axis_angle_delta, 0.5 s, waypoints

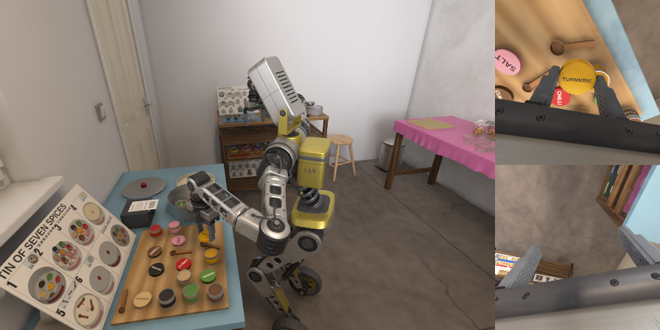R 330 -340 1077, 0 0 -100, 53 85 0, 110. L 226 423 896, 0 -1 -100, -95 30 0, 50. Base. Camera -204 1027 1508, 36 -83 -43, -92 -38 -4

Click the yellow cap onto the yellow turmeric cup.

right position: 0.0 0.0 0.0
left position: -3.3 3.2 1.8; rotation: 0.07 0.03 1.00 7.6; gripper: 3.4
